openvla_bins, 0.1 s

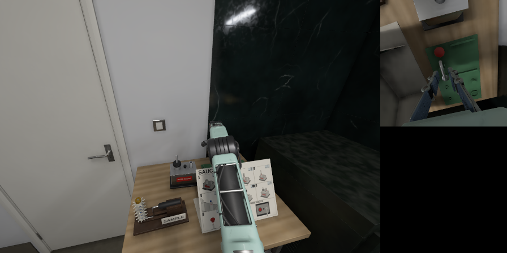R 182 250 926, 12 89 44, -18 -42 89, 29. Base. Camera 754, 0 -90 -43

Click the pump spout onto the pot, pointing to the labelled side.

143 133 132 129 129 126 54 128 128 128
